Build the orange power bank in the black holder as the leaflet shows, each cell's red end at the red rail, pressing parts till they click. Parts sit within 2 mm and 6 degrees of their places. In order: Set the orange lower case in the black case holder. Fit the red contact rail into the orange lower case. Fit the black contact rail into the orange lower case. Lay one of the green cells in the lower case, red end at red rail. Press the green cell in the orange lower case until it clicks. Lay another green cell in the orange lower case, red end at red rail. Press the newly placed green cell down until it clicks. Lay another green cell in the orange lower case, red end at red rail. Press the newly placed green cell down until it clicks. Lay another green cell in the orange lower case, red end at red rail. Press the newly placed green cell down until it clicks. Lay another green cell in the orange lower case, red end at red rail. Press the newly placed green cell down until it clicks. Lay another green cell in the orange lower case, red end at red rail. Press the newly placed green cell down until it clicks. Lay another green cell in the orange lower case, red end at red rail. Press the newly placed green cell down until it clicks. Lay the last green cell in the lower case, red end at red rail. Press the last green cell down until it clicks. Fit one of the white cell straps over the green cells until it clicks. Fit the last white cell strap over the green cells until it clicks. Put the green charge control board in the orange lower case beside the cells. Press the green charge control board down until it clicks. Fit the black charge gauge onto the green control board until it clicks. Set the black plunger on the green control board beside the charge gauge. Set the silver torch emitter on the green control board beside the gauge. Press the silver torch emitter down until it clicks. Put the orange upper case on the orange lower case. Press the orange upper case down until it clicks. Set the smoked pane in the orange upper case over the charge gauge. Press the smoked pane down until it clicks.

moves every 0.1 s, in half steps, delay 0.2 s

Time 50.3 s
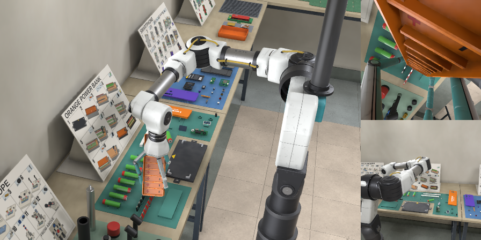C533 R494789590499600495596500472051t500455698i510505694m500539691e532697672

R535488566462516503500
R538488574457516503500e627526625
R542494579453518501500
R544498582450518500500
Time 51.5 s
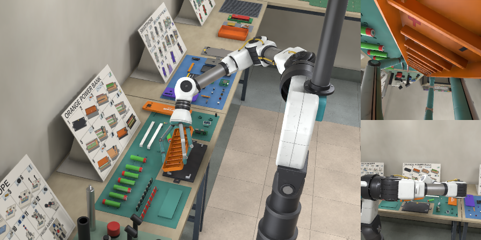C533 R513791624490567427585468459051t500455698i510506694m500540691e597714714

R512510523484504499500
hold
hold
hold
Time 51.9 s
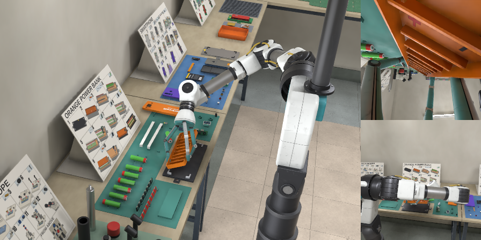C533 R515793630489558419584462461051t500455698i510506694m500540691e602717714

R502498496
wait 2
R502504496497502500500
R500512497496504501500
R500516497
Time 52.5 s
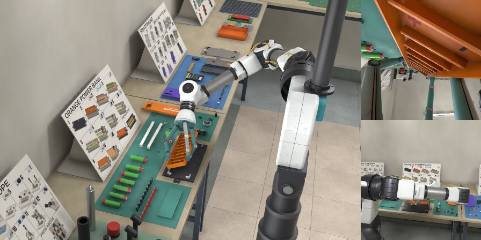C533 R515793629488558419583462460051t500455698i510506694m500540691e603717714

R500512497
R500506497500500500500
R502504496t500526495i496499498m502461497
Rt500509499i499500499m502488500
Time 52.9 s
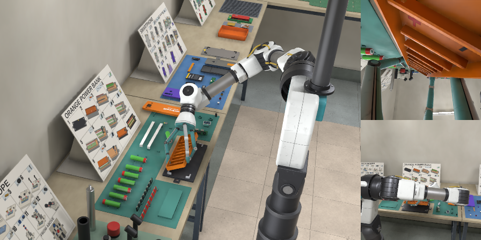C533 R515795629487556418583461460051t500455698i510506694m500540691e603719713

R502498496500500500500t500499500i501500500m500501500
Ri501501500m499501500
Rt500499500i501501500m498501500
R502498499t500499500i502502500m498501500
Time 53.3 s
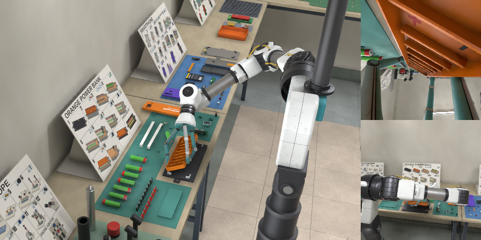C533 R515796629487556418583461460055t500452698i512506694m499541692e603719713

Rt500496500i507505501m490500502
Rt500492501i518511504m472495506
Ri524514505m470488507
Rt500497500i521512503m480491504
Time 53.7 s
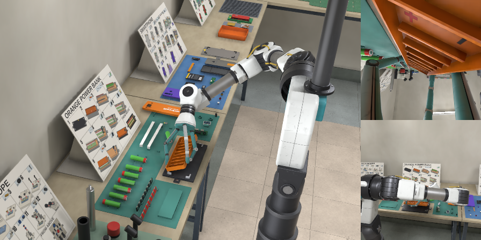C533 R515796629487556418583461460066t500447699i521512696m486539695e603719713

Rt500498500i511507501m490490501
Rt500498500i502502500m494494500
Rm496495501
Rt500497501i498499500
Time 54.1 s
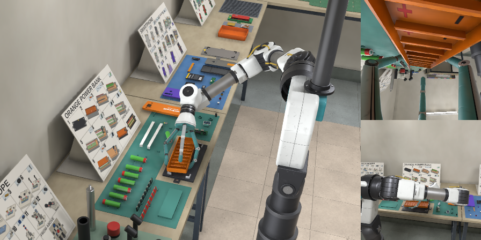C533 R515796629487556418583461460085t500446699i541523699m463525699e603719713

hold
hold
hold
Rt500496500
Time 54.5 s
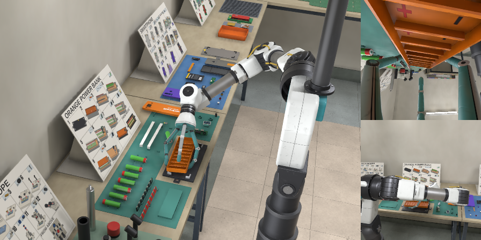C533 R515795629487556418583461460084t500446700i540523699m461523700e603719713

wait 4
Rt500495500
Rt500495499
Rt500500499
Rt500502500
Rt500503500
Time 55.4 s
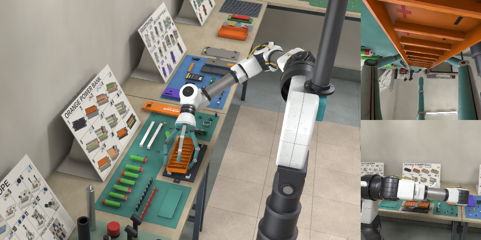C533 R515796629487556418583461460085t500444699i540523699m461523700e603719713

Rt500503500
hold
hold
Rt500501500
Rt500502500
hold
hold
hold
Rt500502501
hold
Rt500503500
hold
hold
Rt500503500
hold
hold
Rt500504500
hold
hold
hold
hold
hold
Rt500505500
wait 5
Rt500505500
hold
Rt500506500
hold
hold
Rt500506499
R502496496504500499500t500500499i504503500m496502500
R502494496512500496500i505503500
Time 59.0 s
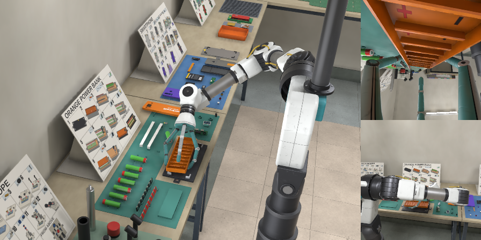C533 R515796629487556418583461460083t500447700i540523699m461523700e603719713

R503492498521500494500t500494500i510506500m492504500
R502490499524500492500t500493501i510505500
R502492499525500494500t500491501i510505500m495503500
R502492496524500492500t500493500i510504499m495503499
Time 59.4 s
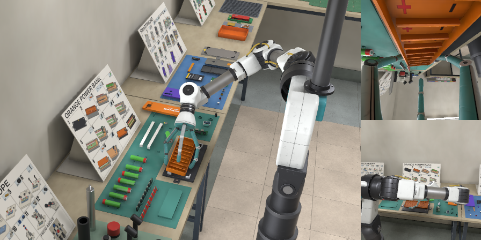C533 R515795629489564424582463456099t500441699i547528699m454527700e601716714

R502494496525500494500t500493500i512505500m493504500
R502494496525500494500t500495500i512504500m494503500
R502496496525498494500t500493500i512505499m493504500
R502496496525498494500t500496500i512504499m494503500e470476500
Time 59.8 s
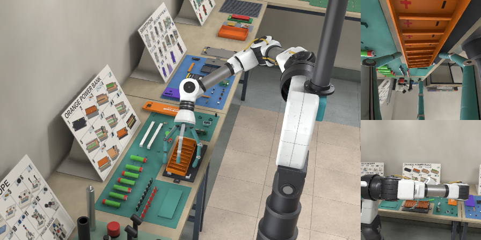C533 R516795630491575434580466451118t500432700i556534700m446531700e598712715

R502498496521498494500t500499500i509502499
Rt500502500
Rt500504500i502498500
Ri500497500
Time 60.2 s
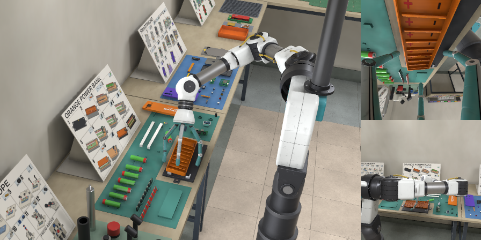C533 R516796630494583444579470447131t500429700i566538699m441534700e593708714

R500498497i499497501
Ri498496501
Ri497496501
Ri496496501
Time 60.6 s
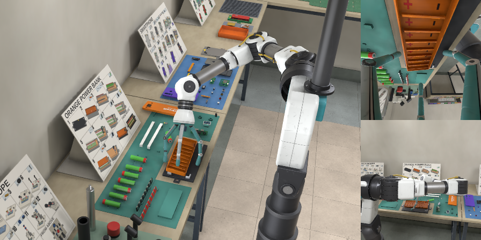C533 R516796631495583444579470447128t500431700i565537699m441534700e592708714

R502494496i496496500
R502488496i497497500
R504480499507498502500i498499500
R509476508516492508500i499501500
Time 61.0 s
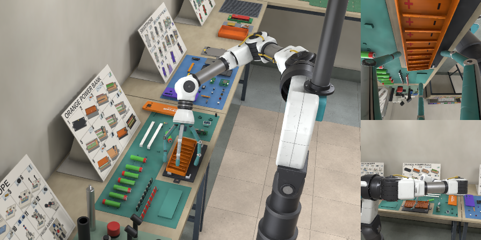C533 R516795630495583444580470448124t500431700i560532699m441534700e593708714

R515474516530484513500i499502500
R521478524545476516500
R525484529556470518500
R527494532562466516500
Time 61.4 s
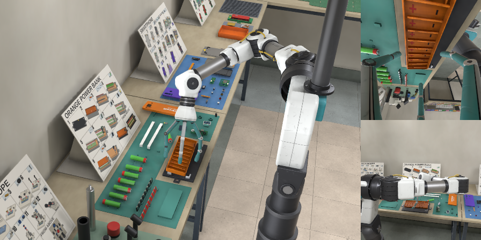C533 R518792634493590456585483451124t500432700i559534700m441534700e593704715

R525500534561464514500
R523506530556468511500
R518508524546474508500
R512508516534482505500
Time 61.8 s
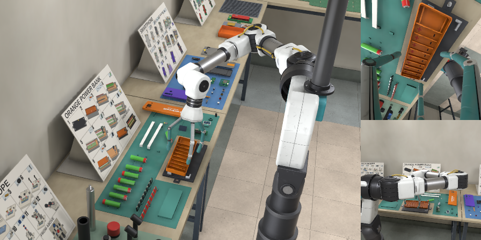C533 R522793642489599488594506467124t500432700i559534700m441534700e587699714

R509504508521488502500
hold
hold
hold
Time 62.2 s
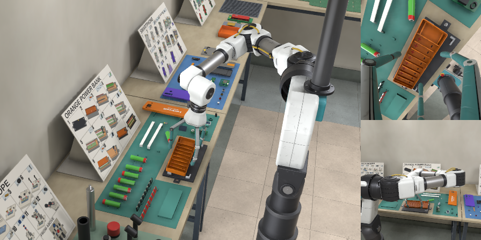C533 R524794646487599503597513477124t500432700i559534700m441534700e583699713

hold
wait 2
R499510498500500497500e496498498
R498520497500500493500
R498524497
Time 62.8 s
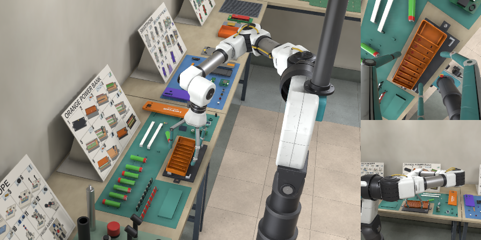C533 R524794646488599503597512477124t500432700i559534700m441534700e582699713

R498520497t500502500i498498500m502499500
R499514498t500508500i493496500m507496500
R500510497t500504500i496497500m504498500
Rt500504500i496497500m504498500
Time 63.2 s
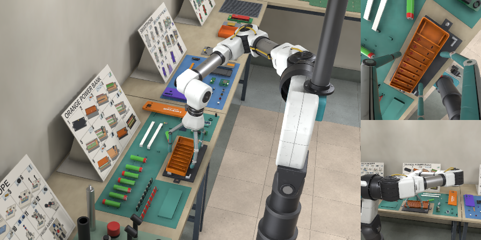C533 R523798646491600503597509477117t500435700i556532699m443533700e580700712

Rt500505500i496497500m504498500
Ri495498500
Rt500505500i495498500m504498500
R502498499t500499500i499500500m504497500
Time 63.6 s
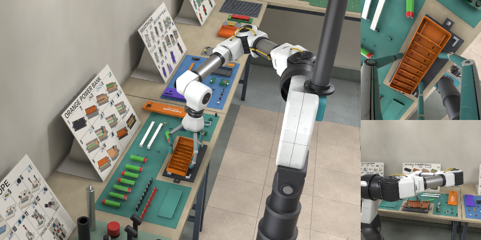C533 R523799646491600503597510477105t500441700i550529699m449530700e580701712

Ri501500500
Rm504497500
Rm500499500
Rt500506500i492495500m507496500
Rt500513499i484490499m514491499
Rt500518499i479488498m520488498
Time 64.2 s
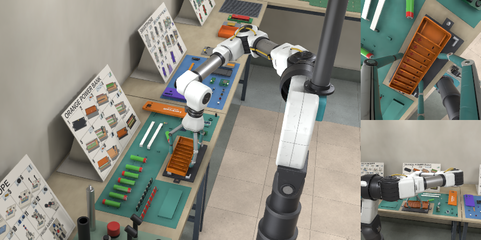C533 R523799646491600503597509477104t500439700i550529699m452528700e580701712

Ri485488498m515488498
Rt500523498i489486498m512485498
Rt500520499i495485499m506485499
Ri495484499m505484498
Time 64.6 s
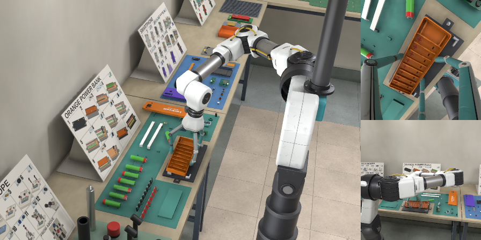C533 R523799646491600503597509477086t500442699i536527699m464527699e580701712

Rt500520499i496483499m505483498
hold
Ri497484499m503484499
hold
R500496497i499484499m502483499
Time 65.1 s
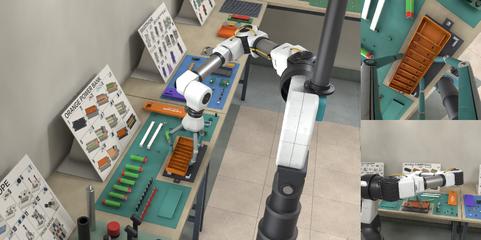C533 R523799646491600503597509477087t500440699i537525699m463525699e580701712

R500482497
R503468498500502497500
R515462494497504492500
R524466489496506488500
R524488489495506486500
R517508492496504488500
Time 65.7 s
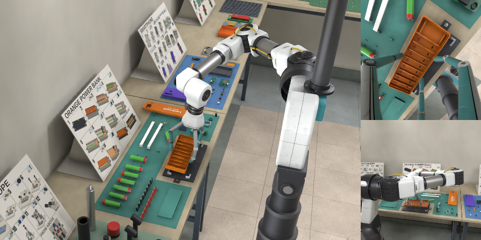C533 R524795645494600502597507476087t500439699i537524699m463524699e580699712

R508516494
hold
hold
R503498498
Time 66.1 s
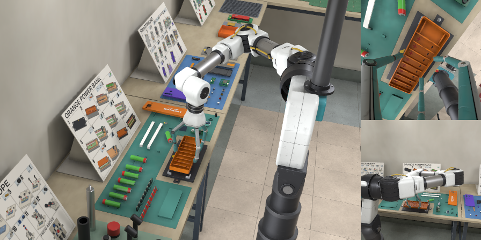C533 R527796644500600500596500474087t500439699i538524699m463524699e580700712

hold
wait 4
R500498497502500499500
R500500497500500497500
R500502497
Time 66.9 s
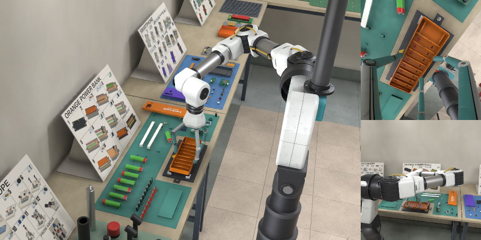C533 R527796644500600500596500474087t500439699i538524699m463524699e580700712

R500506497
R500510497
R500512497
R502510499
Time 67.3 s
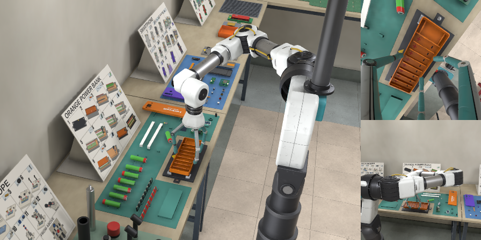C533 R527797644501600500596499474087t500439699i538524699m463524699e579701711

R502508499
hold
hold
hold
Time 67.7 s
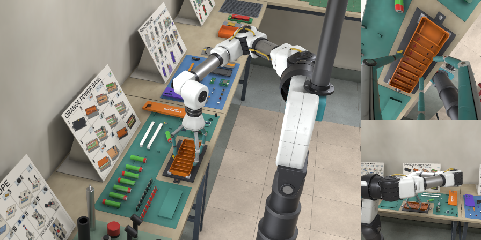C533 R527799644501600500596499474087t500439699i538524699m463524699e579702711

Rt500512500i499493499m501493499
Rt500499500i500500501m500500501
Ri501500500m499500500
R500500497t500499500i502500500m498500500
Rt500499500i502500500m498500500
Ri502500500m498500500
Rt500496500i507503500m493503500
Rt500491501i516508500m483508500
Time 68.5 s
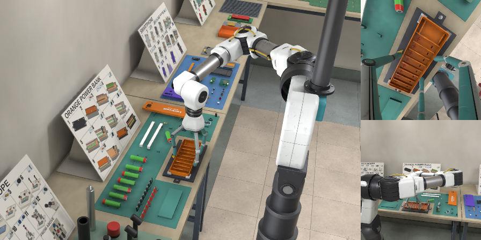C533 R527799644501600500596499474092t500436699i540525699m462525700e579702711

Rt500490501i517508500m482508500
Rt500496501
Rt500502500
Rt500504500i501500500
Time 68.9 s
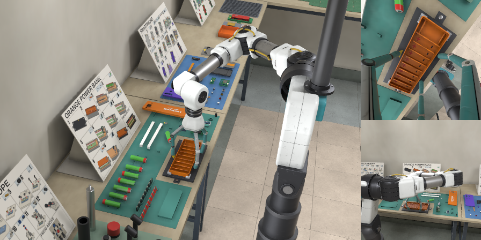C533 R527799644501600500596499474124t500425700i556533700m444533700e579702711

Rt500504500
Rt500504500
hold
hold
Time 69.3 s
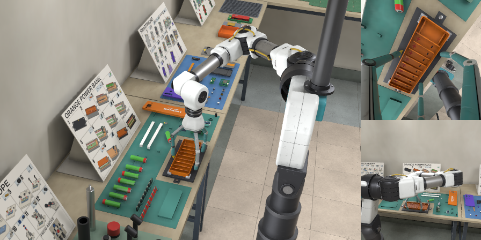C533 R527799644501600500596499474122t500432700i558534700m442534700e579702711

hold
R499498498
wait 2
R500496497
hold
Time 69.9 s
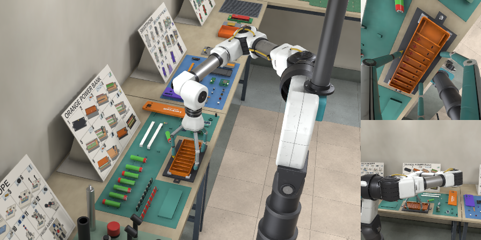C533 R527799644501600500596499474122t500432700i558534700m442534700e579702711

R499496498
hold
hold
hold
R496474485
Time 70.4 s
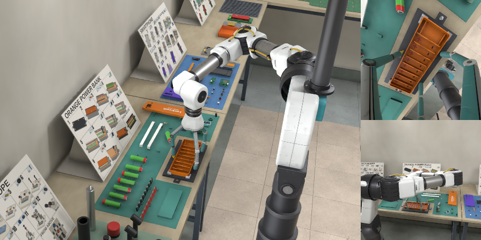C533 R527799645501600500596499474122t500432700i558534700m442534700e578702711

R487454470e477482492
R465452434e438486474
R445470401t500502500i498499500m502498500e400498450
R430488375501500502500t500508500i493496500m507496500
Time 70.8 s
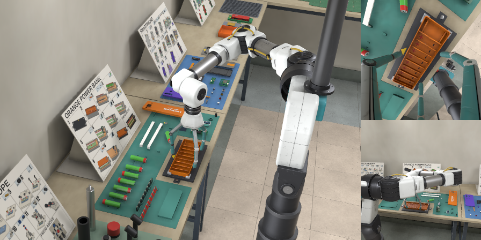C533 R524794640501600500596499474122t500432700i558534700m442534700e574700709

R426494365t500511500i490494500m510494500
R425496361t500511500i490494500m510494500
R426498363t500512500i490494500m510494500
R425498364t500512500i490494500m510494500
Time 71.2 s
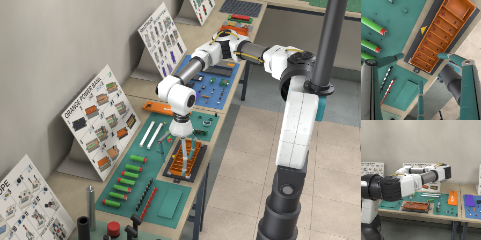C533 R512792618501600500596499474099t500444700i548528699m452528700e551702694

R425498368t500512500i490494500m510494500e411510389
R433498378t500512500i490494500m510494500
R442500393500500503500t500512500i490494500m510494500
R457506417t500512500i490494500m511494500
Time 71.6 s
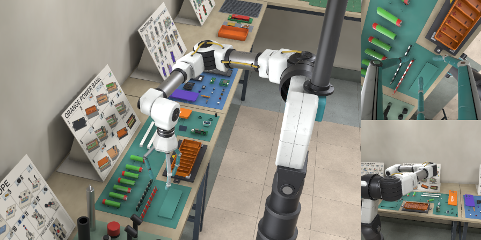C533 R499792595501600501596499474068t500460700i536520699m465520700e534705674

R470512440t500513500i490494500m511494500
R483510468t500513500i489494500m511494500
R494506485t500506500i490495500m509495500
Rt500504500i496498500m505497500
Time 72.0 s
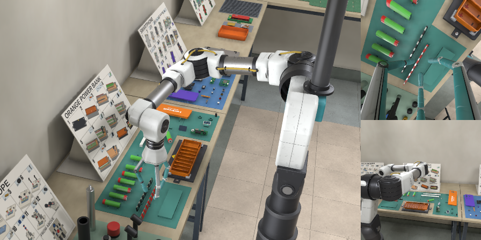C533 R492794583501600501596500474036t500478700i522513700m479512700e528707662

Rt500503499i498499499m502499499
R502498499t500508498i493496498m507496498
Rt500501500i499499500m501500500
Rt500498501m499501501
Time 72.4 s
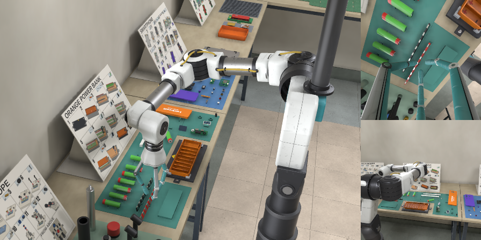C533 R492794583500600500596500474021t500484699i515509699m485509699e528707662

Rt500496501
hold
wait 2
R500512500
R500526500
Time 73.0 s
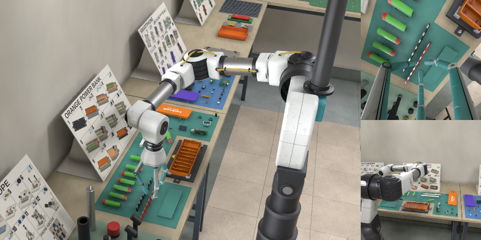C533 R492794583500600500596500474024t500481700i516509699m485509699e528707662

R500534500
R500530500
R500520500
R502514499t500503500i498499500m502498500
